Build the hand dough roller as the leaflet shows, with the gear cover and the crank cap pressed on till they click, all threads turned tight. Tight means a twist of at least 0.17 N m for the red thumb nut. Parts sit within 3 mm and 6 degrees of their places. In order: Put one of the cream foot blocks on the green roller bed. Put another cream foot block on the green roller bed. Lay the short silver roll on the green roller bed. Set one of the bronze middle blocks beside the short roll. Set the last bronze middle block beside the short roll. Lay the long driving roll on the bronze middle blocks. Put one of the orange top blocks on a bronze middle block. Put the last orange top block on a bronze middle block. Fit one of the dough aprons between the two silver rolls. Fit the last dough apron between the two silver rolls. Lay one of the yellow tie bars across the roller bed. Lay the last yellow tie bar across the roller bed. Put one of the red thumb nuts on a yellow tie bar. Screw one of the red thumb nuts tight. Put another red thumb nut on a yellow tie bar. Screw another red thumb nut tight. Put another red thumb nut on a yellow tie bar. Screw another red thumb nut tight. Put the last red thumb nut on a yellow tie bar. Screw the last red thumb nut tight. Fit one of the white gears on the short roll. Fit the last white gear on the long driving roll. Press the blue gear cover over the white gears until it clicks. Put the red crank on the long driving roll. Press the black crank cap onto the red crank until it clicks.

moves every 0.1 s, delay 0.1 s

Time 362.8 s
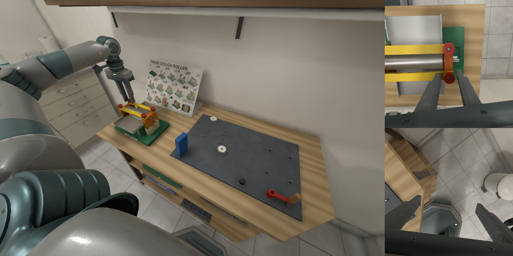C544 R633596250500600500529500404128e651558173 L405602406499600501407499538037e363545332 E529544

L500493500
L501483499500499499500
L508476499500496499500
L520475499501491498500e508486506
L538482499503483496500
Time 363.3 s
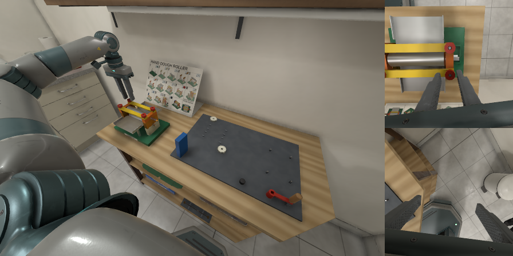C544 R633596250500600500529500404128e651558173 L407597406500600500406500535037e364544332 E529544

L556490499505474494500
L569497499505466491500
L576500499505459489500
L578502499505455486500e516489513
L577504499504452483500
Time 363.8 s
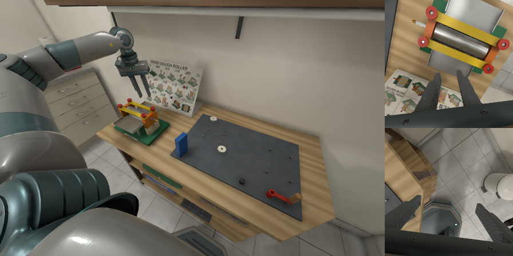C544 R633595250500600500529500404128e651558173 L433594406508599509401509491037e369539337 E529544

L575507499503451481500
L571510500501451479500
L568513500500452478500
L565515500498454476500e518499514
L563516500497455476500
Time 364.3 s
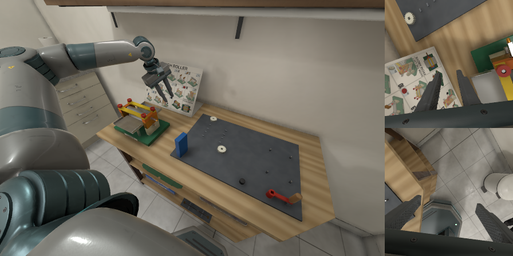C544 R633595250500600500529500404128e651558173 L464598406523594524438533429037e376536343 E529544

L561517500496457475500
L560519500495459474500
L560520500494461474500e523522520
L560522500493462473500e525536522
L561524500492463473500e529541523
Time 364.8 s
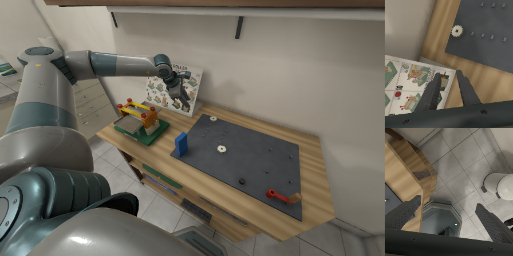C544 R633595250500600500529500404128e651558173 L491607406537586536506537407037e386538350 E529544

L563527500492464472500e535538523
L566529500491466472500
L566529499492471474500
L560528499492476477500
L545521499495484483500
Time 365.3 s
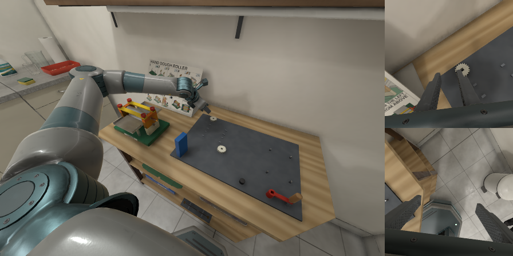C544 R633595250500600500529500404128e650558173 L518619406547575547561511421037e402553360 E529544

L530514499497490489500
L514506500
hold
hold
hold
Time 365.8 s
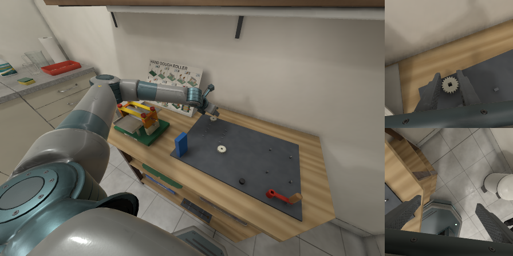C544 R633595250500600500529500404128e650558173 L529624406550571550570500429037e411562363 E529544

L499506500500500500525
L499513501
L499520501e503510500
L499522501e503510500
L499519500e503509500
L499516499e503509500
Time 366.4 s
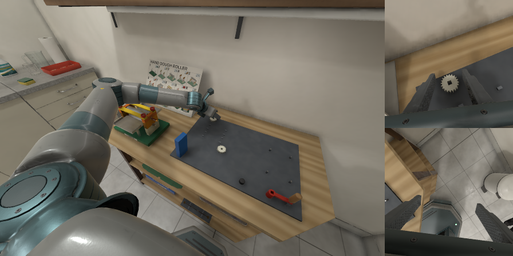C544 R633596250500600500529500404128e650558173 L529630407550571550570500429062e412566363 E529544

L499509499e502506500
Le501503500
hold
hold
hold
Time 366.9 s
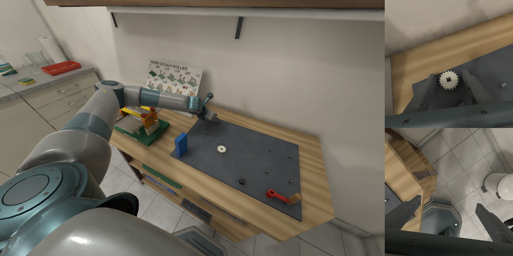C544 R633596250500600500529500404128e650558173 L529634406550571550570500429062e412568363 E529544

L499500500500500500460
L499500500500500500460
L499499499500500500460
L499499499
L499493499
L498482500
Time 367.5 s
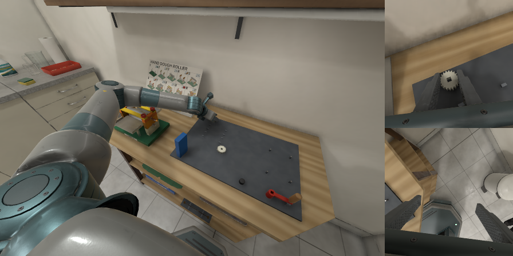C544 R633596250500600500529500404128e650558173 L529634406550571550570500429039e412568363 E529544

L490470500498499498500
L476463499495497496500e473478493
L459462499490494493500
L443463499486491491500
L434465499483489490500
